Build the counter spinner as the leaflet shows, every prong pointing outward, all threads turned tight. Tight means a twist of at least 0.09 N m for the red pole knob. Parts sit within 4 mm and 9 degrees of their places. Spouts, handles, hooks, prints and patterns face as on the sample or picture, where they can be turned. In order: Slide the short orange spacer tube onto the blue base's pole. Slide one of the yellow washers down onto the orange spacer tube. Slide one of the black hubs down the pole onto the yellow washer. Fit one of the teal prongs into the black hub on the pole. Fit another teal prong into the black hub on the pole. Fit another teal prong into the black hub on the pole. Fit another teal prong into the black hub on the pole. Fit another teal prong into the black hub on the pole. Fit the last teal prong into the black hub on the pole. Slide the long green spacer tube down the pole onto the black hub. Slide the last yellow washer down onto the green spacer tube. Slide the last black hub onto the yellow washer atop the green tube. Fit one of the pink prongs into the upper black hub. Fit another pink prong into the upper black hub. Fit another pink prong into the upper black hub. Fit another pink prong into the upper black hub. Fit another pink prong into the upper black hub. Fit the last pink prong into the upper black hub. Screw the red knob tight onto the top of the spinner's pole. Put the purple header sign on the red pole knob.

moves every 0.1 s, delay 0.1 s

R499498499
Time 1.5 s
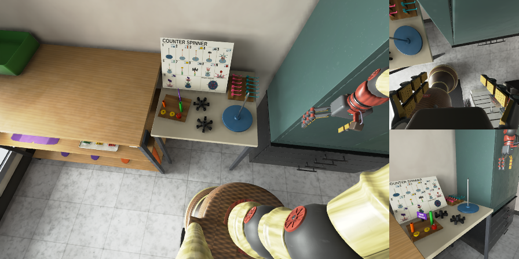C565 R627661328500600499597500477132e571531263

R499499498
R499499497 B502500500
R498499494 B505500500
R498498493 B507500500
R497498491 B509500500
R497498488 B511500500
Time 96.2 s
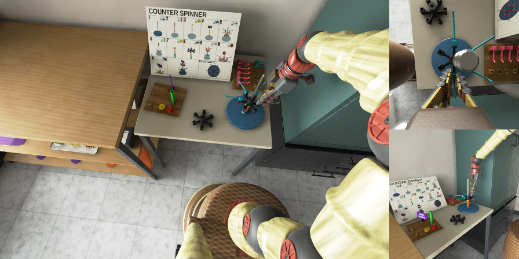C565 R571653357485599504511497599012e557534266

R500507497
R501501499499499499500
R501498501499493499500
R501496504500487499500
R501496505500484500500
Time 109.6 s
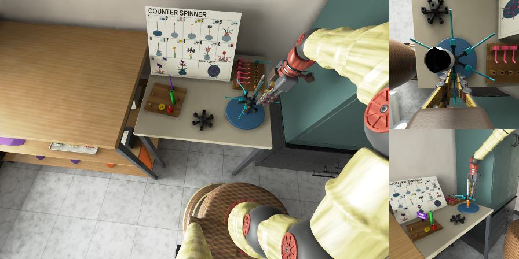C565 R571654356484599499509502600013e558535269

R501494505500484500500
R500497506500482500500
R500498506501481501500
R499499506501481501500
R499498506501481500500
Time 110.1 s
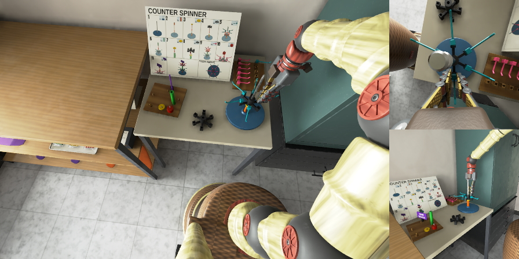C565 R571653360485599494480503598013e558536273

R498498506500482500500
R497499506500482500500
R497499506500481500500
R497498505501481500500
R496498505501482501500
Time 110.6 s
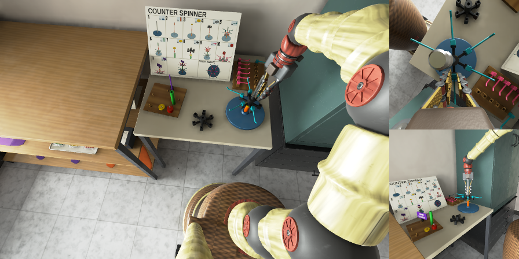C565 R569653363488599489447503585013e558538279

R496498504500482501500
R496499504500482500500
R496499503500484500500
R496498502501487501500
R498498501501492501500
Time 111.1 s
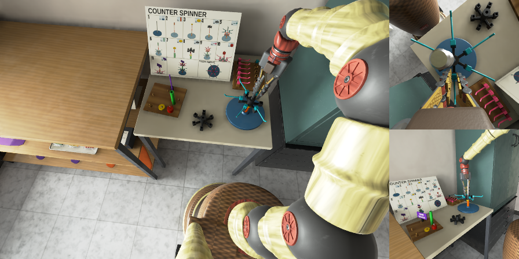C565 R567653366491599485422503563013e557539282

R499498500500496500510
R500499499500498500506
hold
R501498499
hold
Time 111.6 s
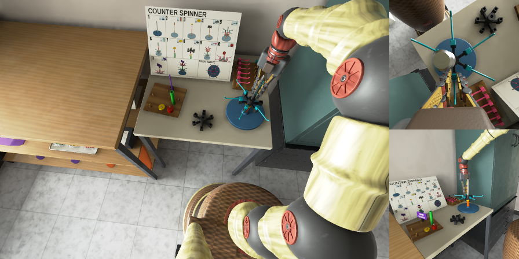C565 R566653367492599485417502556013e556539283

hold
hold
hold
R500497499
R501494499
R501487499
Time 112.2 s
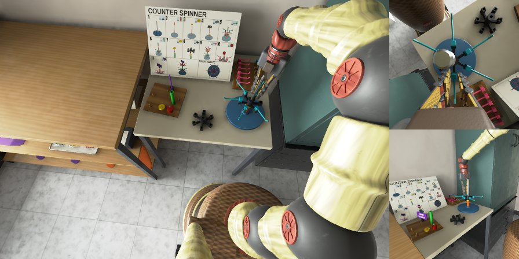C565 R566652367492599485417502556019e556539283

R501481502500501500500
R503480513500505500500
R505484524499509500500
R508491532499514501500
R509497535500517501500
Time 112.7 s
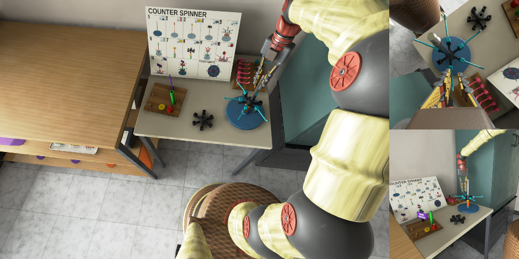C565 R567644375491598485423502564019e557539286

R509501535500518501500
R508503535500519501500
R509505534500519501500
R510507534501519500500
R510509533501519500500
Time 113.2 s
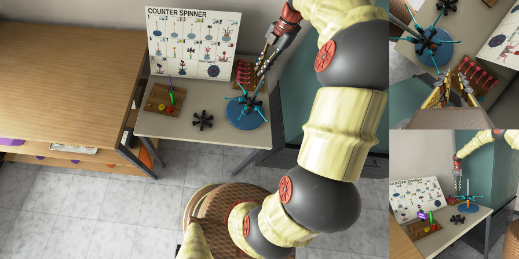C565 R572646394485598488449502586019e562548301

R510509533501518501500
R511510533501518501500
R511510533501519501500
R511512532501519501500
R511512532501519501500
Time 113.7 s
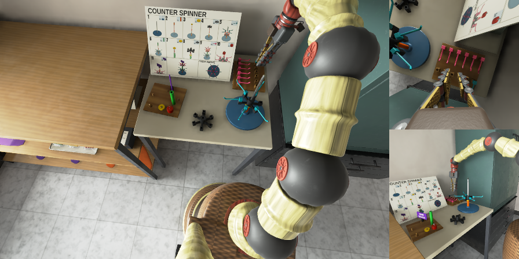C565 R577652412481598494482502598019e567560314

R510512531501518500500
R510512529502517500500
R509511525502513500500
R507509520501508500500
R504506512501504500500
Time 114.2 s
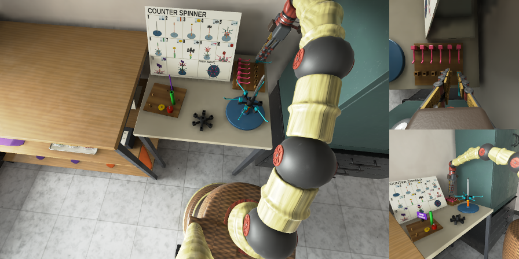C566 R582660428479598501511502599019e571573325

R502503505
R501499500
hold
hold
hold
hold
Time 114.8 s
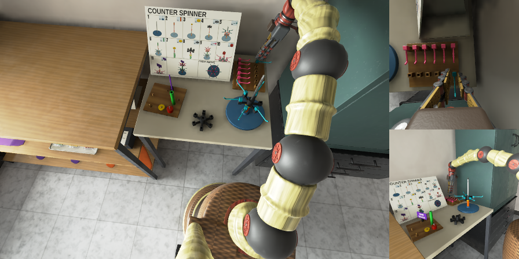C566 R582661431480598502513501599019e571577328

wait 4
R500498498
hold
hold
hold
R501499499
R501501499
R500507498
R500512498
R500513499
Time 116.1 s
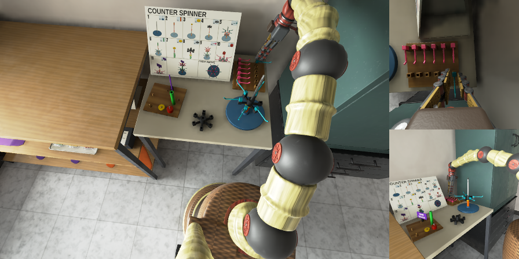C566 R582663430480598502513501599019e571577328

R500512499
R500508498
R500503498
hold
hold
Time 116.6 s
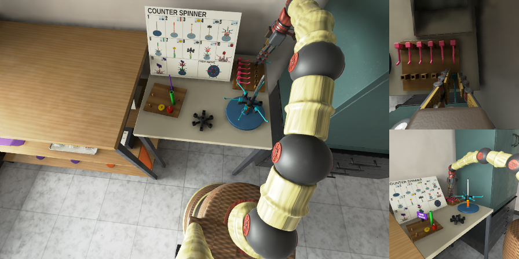C566 R582669430480598502513501599019e571579329

R501499499500500500480
hold
hold
hold
hold
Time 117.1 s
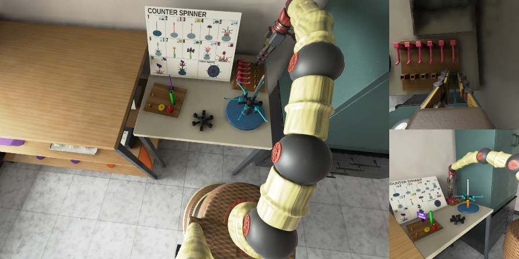C566 R582669430480598502513501599019e572579329

R500498498
hold
hold
hold
hold
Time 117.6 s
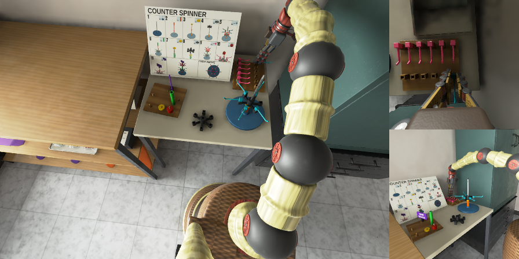C566 R582669430480598502513501599012e571579329

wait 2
R501496498
R501493498
R501487498
R501480497
R500472493
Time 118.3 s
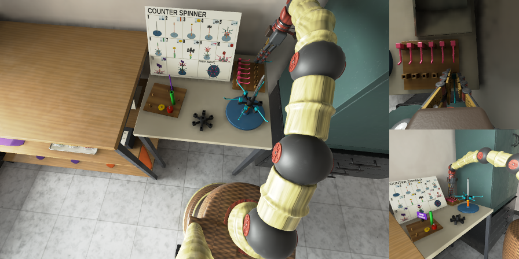C566 R582667430480598502513501599012e571578328

R499468486
R495468473500499500500
R491471460
R489474452499499499500
R489477449498499499500
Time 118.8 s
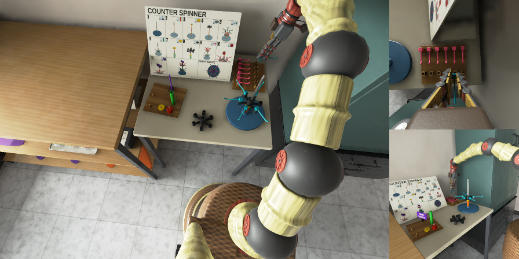C566 R580653419480598502512500599012e569563317

R490482448498499499500
R491484448498499499500
R491486447498499499500
R492488446498498499500
R493492445
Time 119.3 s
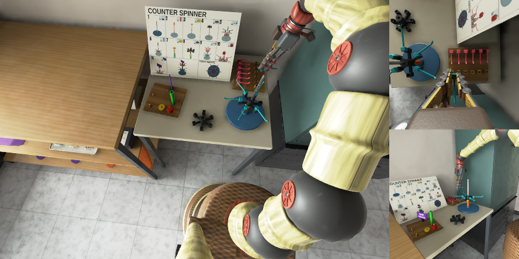C565 R575643393482598501511501599012e563544294

R494495445498499499500
R494501446
R495505450498499499500
R497508460
R499508471
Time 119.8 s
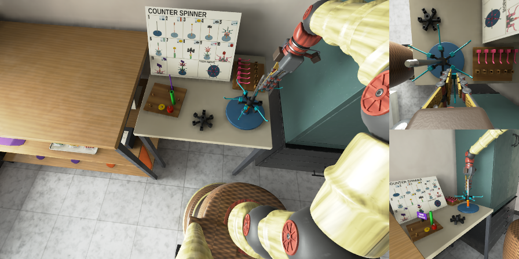C565 R571643365484599499509502600012e558534271

R500507483
R501504492
hold
hold
hold
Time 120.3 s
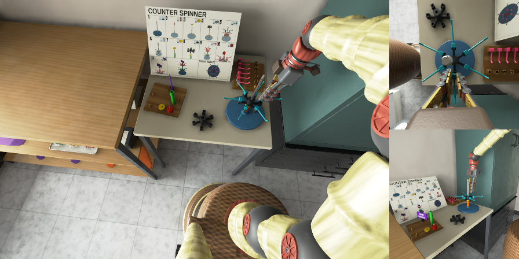C565 R571646357484599498509504600012e557533266

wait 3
R500499499
R500500498
R501501498502500501500
R501503498503499501500
R501505498
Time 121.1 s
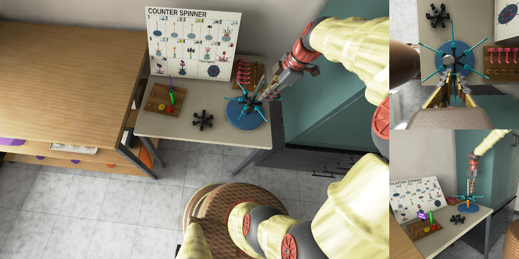C565 R571647356483599499508502600012e557533266

R500507499
R500509499
R501511498
R501512497
R501513496
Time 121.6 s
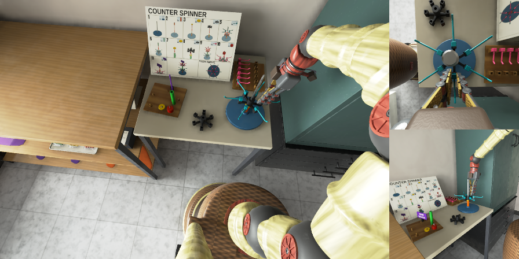C565 R571652356483599500508501600012e558534267

R501514496
R501517496499500499500
R500519497
R500519497
R500518496
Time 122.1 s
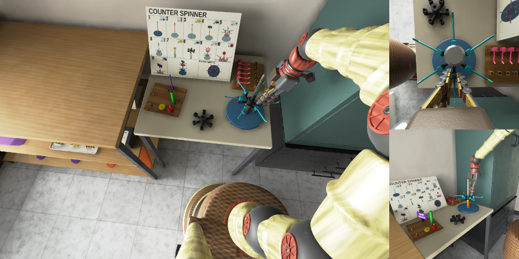C565 R571654357483599501508500600013e558534269

hold
R500513496
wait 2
R500512496
R500510496
R500506497
R500501497
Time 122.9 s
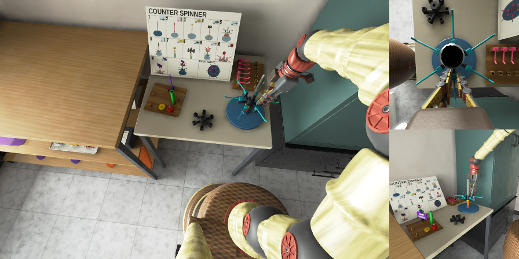C565 R571654357483599501508500600013e558534269

R500498498
R500496498
R500495499500499500500
R500496499500499500510
R500497499500499500506
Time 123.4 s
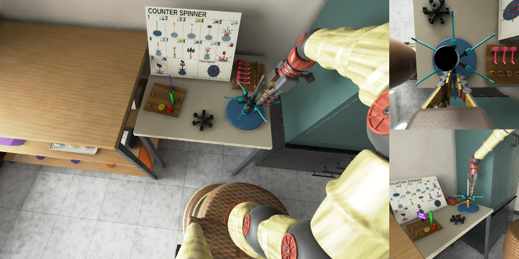C565 R571654356484599500507501600013e557534267

hold
hold
hold
hold
hold
hold
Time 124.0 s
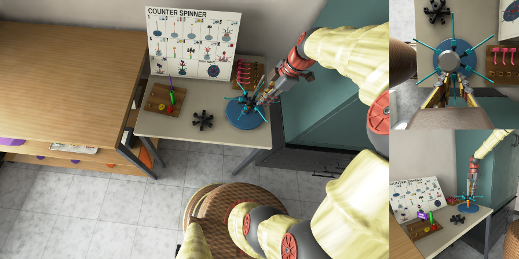C565 R571653356484599500506501600019e557534268

hold
R501497499
R501494499
R501487498
R499480496
R493477485500503501500
R485478475500506501508
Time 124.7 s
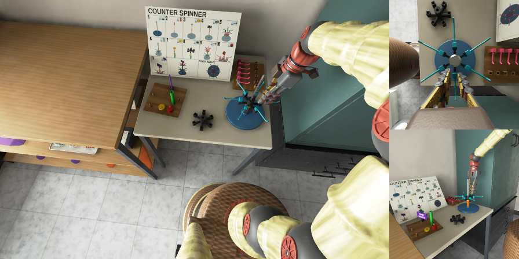C565 R570647355484599500507501600019e557533265

R472482471500510500500
R461487475500515500500
R452493485500518501500
R448497496500518502500
R447499505500518502500
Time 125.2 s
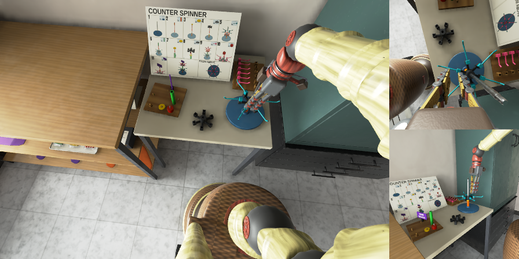C565 R551641344484599505532500595025e551529247

R447500511500519502500
R447501514500519502500
R448502517500519502500
R449502519501519502500
R449502520501519502500
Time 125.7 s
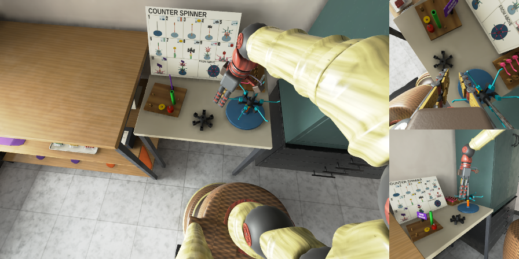C565 R523642351486599510562500578027e548529249

R449503519501518501500
R449503520501518501500
R449503521502519502500
R449504520502519502500
R451504518501517501500
